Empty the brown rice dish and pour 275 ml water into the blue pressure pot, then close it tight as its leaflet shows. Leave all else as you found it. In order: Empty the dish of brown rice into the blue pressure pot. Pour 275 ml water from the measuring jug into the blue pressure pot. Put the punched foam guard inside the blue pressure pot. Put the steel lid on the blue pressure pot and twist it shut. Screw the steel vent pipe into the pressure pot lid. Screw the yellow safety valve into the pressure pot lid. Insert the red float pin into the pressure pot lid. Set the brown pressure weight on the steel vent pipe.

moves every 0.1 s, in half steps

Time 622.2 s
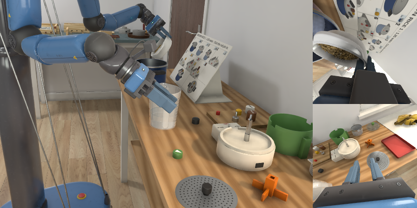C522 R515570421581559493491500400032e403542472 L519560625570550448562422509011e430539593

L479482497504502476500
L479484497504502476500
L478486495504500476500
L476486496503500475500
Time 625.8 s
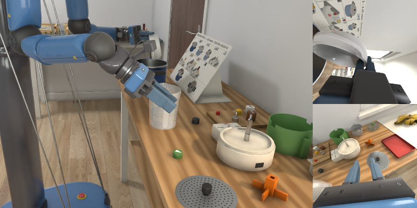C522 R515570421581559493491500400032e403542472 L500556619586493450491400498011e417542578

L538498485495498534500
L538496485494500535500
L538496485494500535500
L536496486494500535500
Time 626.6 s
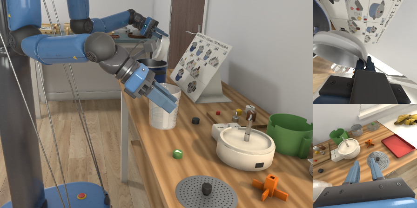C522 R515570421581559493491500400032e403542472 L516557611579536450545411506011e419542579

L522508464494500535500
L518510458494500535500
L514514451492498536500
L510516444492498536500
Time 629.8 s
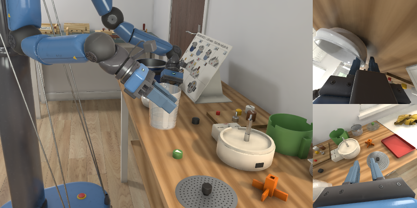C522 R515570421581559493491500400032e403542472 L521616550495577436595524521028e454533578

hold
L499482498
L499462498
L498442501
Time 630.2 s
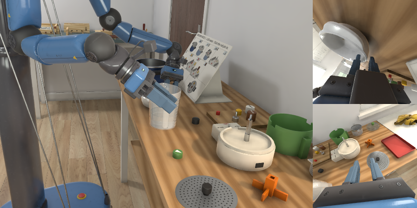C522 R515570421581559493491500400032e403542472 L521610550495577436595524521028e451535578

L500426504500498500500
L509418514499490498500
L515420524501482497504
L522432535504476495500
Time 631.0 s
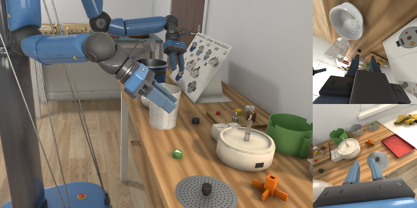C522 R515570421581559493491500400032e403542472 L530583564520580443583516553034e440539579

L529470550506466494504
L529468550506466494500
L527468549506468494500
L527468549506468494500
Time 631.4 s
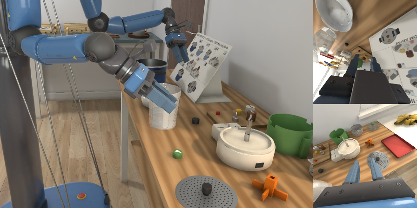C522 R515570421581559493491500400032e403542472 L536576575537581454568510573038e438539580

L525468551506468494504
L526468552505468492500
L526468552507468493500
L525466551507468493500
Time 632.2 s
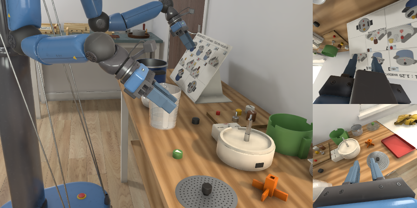C522 R515570421581559493491500400032e403542472 L546564595558579480533500595045e439539581

L503496505502498499500
hold
hold
hold
B498504503
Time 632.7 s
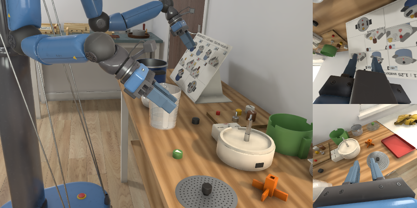C522 R515570421581559493491500400032e403542472 L546564595558579480532500595045e439539582

B496511508
B492520514
B489527519
B486533523
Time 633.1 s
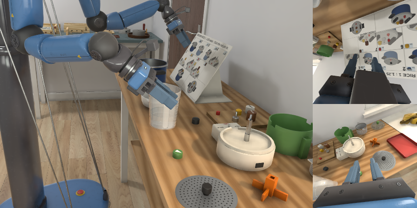C522 R517571432581559496495501400032e402542480 L540564607559579483529499596045e433539591

B484538527
B483542530
B482543531
B482543531
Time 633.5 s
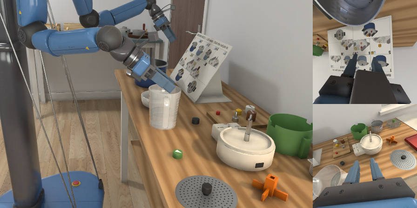C522 R516570463581559503504500400032e399542499 L524564640560579488520500598045e420539613

B482542530
B483540529
B485536526
R499500498 B487531523
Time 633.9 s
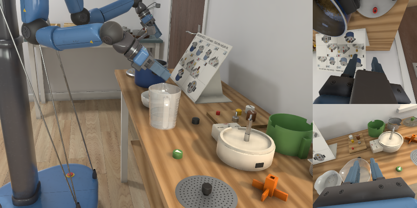C522 R513570492580559510513500401032e393542517 L506564669561579493511500599045e404539632

B490525518
B493518513
B496510507
hold
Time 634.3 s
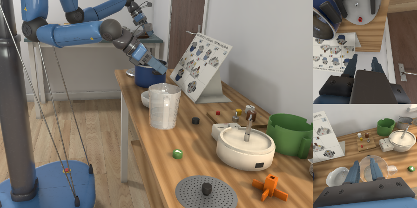C522 R511570506580559513517500401032e390542526 L496564682562579496507500600045e396539641

hold
hold
hold
hold
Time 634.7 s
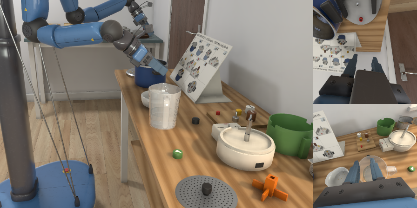C522 R512570505580559514517500401032e390542526 L497564681561579496507499600045e396539641

hold
R494500483500502500500 B500500500
R491502456500504500500
R489506431500506500500
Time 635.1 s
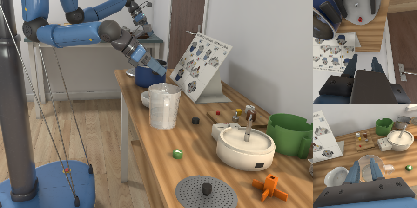C522 R510570501580559513516500401032e391542526 L496564682561579496507500600045e396539641

R488510413500508500500
R486516410500510500500
R485526417500510500500
R494550438498508501500
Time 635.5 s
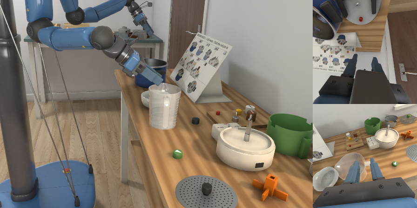C522 R507574482581559508509501400032e395542525 L496564681561579496507500600045e396539641

R504570462
R508566483500502500500
R507550496
R503526501
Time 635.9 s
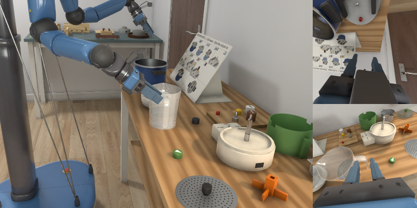C522 R508588477581559506507500400032e399542523 L496564681561579496507500600045e396539641

R500506500
hold
hold
hold
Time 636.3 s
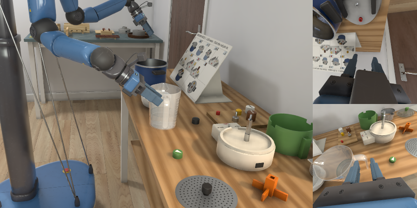C522 R508589477581559506507500400032e399542523 L496564681561579496507500600045e396539641

hold
R504514500500502500500
R509528499
R513538499
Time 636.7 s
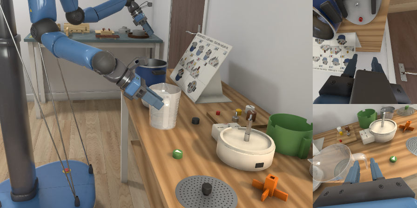C522 R510593477581559505506500400032e400542522 L496564681561579496507500600045e396539641

R518544498500502500500
R523542499
R526532500
R524528501
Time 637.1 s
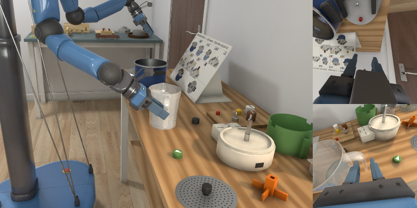C522 R515601476581559504505500400032e405542518 L496564681561579496507500600045e396539641

R524524501
R514512500
R503502501
hold
R498498501500500500468
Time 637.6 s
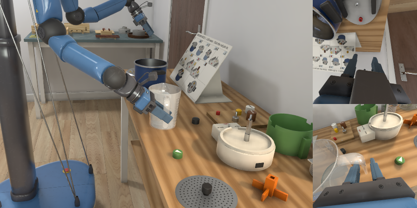C522 R517604477581559504505500400032e408542516 L496564681561579496507500600045e396539641

hold
R500500500
hold
hold
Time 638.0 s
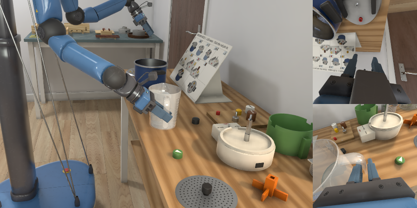C522 R517604477581559504505500400013e408542516 L496564681561579496507500600045e396539641

hold
hold
hold
hold
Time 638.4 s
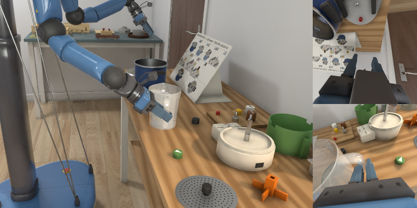C522 R517604477581559504505500400013e408542516 L496564681561579496507500600045e396539641

hold
R499486503
R499468503503500501500
R499448506507500500500
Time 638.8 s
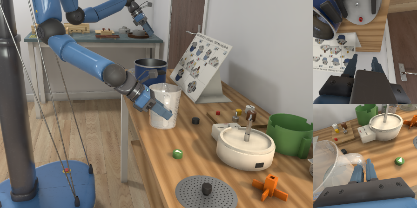C522 R517601477581559505505501400013e407542517 L496564681561579496507500600045e396539641

R496436509509500499500
R499426517509500499500
R501428528509496499500
R506438546506490498500
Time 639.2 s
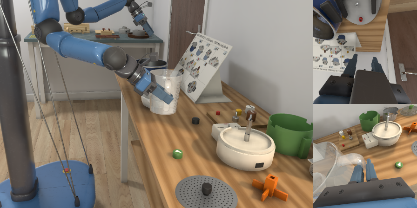C522 R517587481580559509507505400013e404542519 L496564681561579496507500600045e396539641

R512446561502486496500
R517462575500482496500
R517474584498478497500
R520478587496476498500
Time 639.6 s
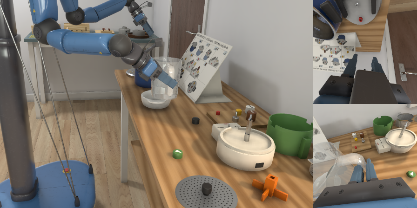C522 R521579497580558518520502402013e402542521 L496564681561579496507500600045e396539641

R520478587496476498500
R518480588495476496500
R518482588495476496500
R518480588496476498500
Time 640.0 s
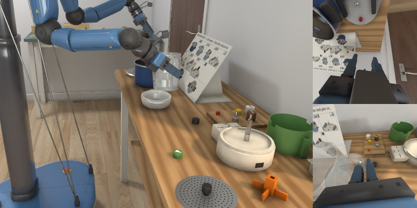C522 R526575516577558528537495407013e404542521 L496564681561579496507500600045e396539641

R518480588498476497500
R518480588496476498500
R517480586496476498500
R516480585495478496500
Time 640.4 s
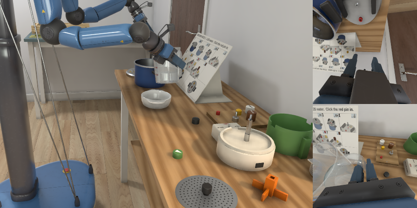C522 R530571535572558539553490416013e409542521 L496564681561579496507500600045e396539641

R517482584494480494500
R516482582494482494500
R515478580493484493500
R514480579490484492500
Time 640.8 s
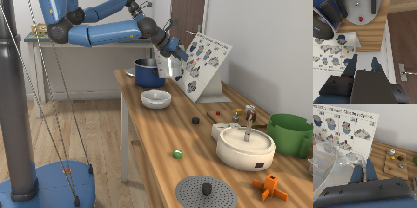C522 R535568554570557544563480425013e414541523 L496564681561579496507500600045e396539641

R513482577490486492500
R512480575492488491500
R512480575491488489500
R511480574489488490500
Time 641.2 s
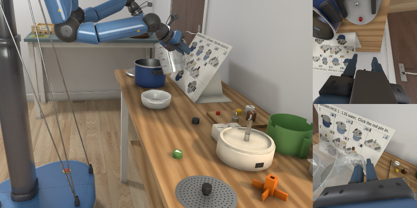C522 R539565571570555545568468434013e420540527 L496564681561579496507500600045e396539641

R513480572488490489500
R512480571490492488500
R511482569490492488500
R509484556492494491500
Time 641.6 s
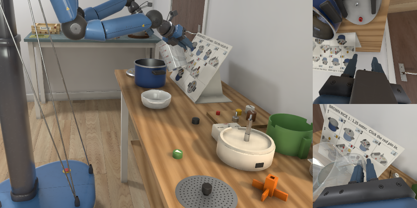C522 R542561587573553544568454443013e425538532 L496564681561579496507500600045e396539641

R504486540496496493500
R500490519498496497500
hold
hold
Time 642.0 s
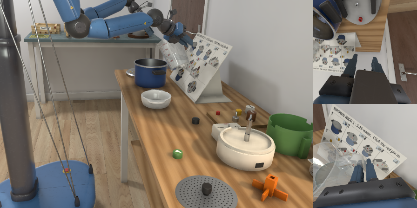C522 R543560592573551544568450446013e427537534 L496564681561579496507500600045e396539641

R497496499504500502500
hold
R497502502498500494500
R490510504494500483500
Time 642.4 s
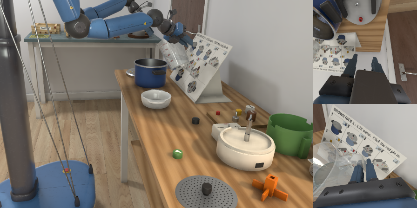C522 R543560592575550544567448446013e426538534 L496564681561579496507500600045e396539641

R484514508488500477500
R484506508485500476500
R483500511484500479500
R483498511485500481500
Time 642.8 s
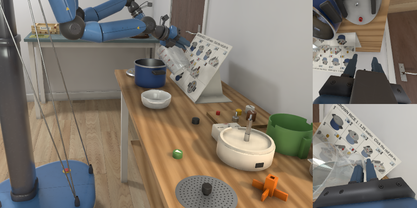C522 R540563594583540539555431454013e421539534 L496564681561579496507500600045e396539641

R485494510487500482500
R485492510489500486500
R486488509493500488500
R488486507494498490500
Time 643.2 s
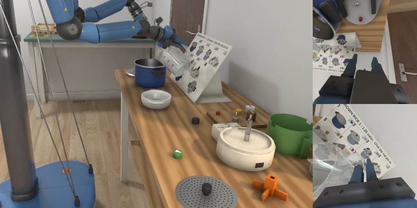C522 R537561597587534535546420461013e418540534 L496564681561579496507500600045e396539641

R488486507494498490500
R488486507493500488500
R486486509493500488500
R486486509494500490500
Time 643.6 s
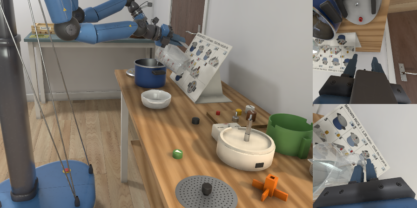C522 R535559598590528533539414467013e416540533 L496564681561579496507500600045e396539641

R488486510495500492500
R489484509492500491500
R488484507492500491500
R488484507495500492500
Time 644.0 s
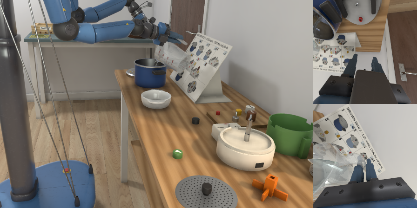C522 R533556600592524532533410472013e415540534 L496564681561579496507500600045e396539641

R490486506495500492500
R490488506495500492500
R490488506496500493500
R490490506496500493500
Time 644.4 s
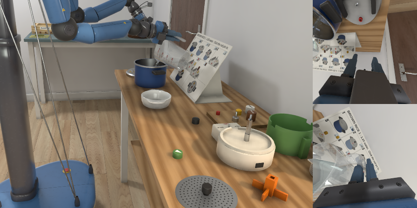C522 R531554602593519531527407476013e414541534 L496564681561579496507500600045e396539641

R490492504496500493500
R490492504497500495500
R493492504497500495500
hold
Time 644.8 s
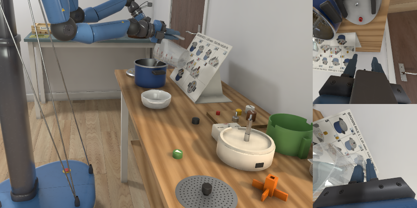C522 R529552603594516530523405479013e413541534 L496564681561579496507500600045e396539641

hold
hold
hold
hold
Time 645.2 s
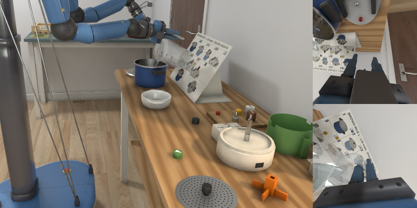C522 R529552603594516530523405479013e413541534 L496564681561579496507500600045e396539641

hold
hold
hold
hold
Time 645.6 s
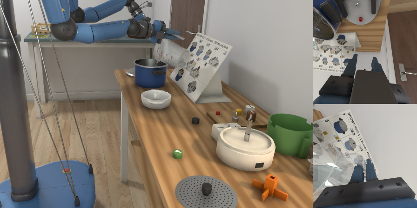C522 R529552603594516530523405479013e413541534 L496564681561579496507500600045e396539641

hold
hold
hold
hold
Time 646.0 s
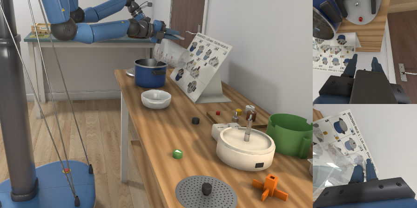C522 R529552603594516530523405479013e413541534 L496564681561579496507500600045e396539641

R502502496502500503500
R507506493504500507500
R512512490509500511500
R516518485512500516500
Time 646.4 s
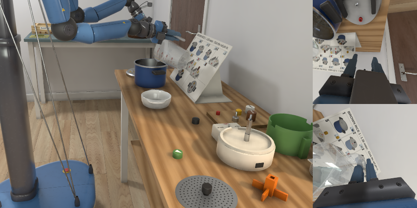C522 R531554602593520531528407476013e414541534 L496564681561579496507500600045e396539641

R520522483513500518500
R523522483515500519500
R522522482516500521500
R520522483517500523500
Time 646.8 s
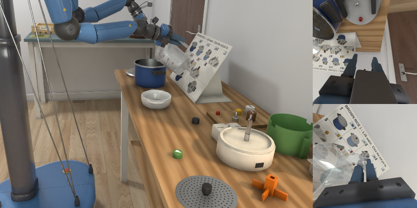C522 R536559598589530534541416465013e417540534 L496564681561579496507500600045e396539641

R518516484518500522500
R518506484518500522500
R515504486518500524500
R514508489518500524500
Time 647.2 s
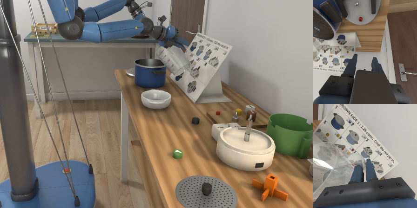C522 R540562594583540539555430454013e421539533 L496564681561579496507500600045e396539641

R512506490518502522500
R511494491518502522500
R507486493515500519500
R502488496510500512500
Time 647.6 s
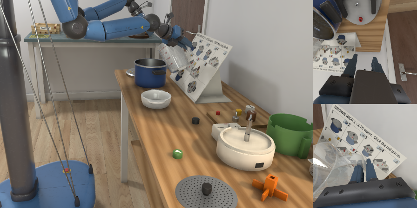C522 R542562593576547544565446446013e425538534 L496564681561579496507500600045e396539641

R501494497507500507500
hold
hold
R498498501
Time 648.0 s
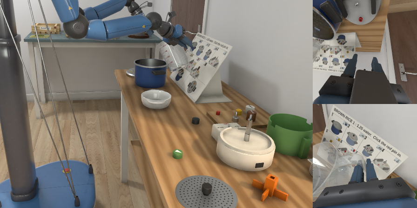C522 R543561592575548546566450445013e425538533 L496564681561579496507500600045e396539641

hold
hold
hold
hold
